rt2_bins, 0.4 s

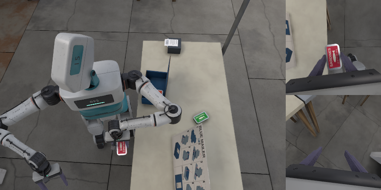R 499 -310 950, 41 0 -91, 20 -97 10, 96. L 353 90 989, 11 0 -99, -13 -99 -2, 60. Base. Camera 707 190 2208, -48 7 -87, 20 98 -3

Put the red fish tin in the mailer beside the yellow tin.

0 128 128 128 128 128 128 63 128 128 128 128 128 128 148 126 128 135
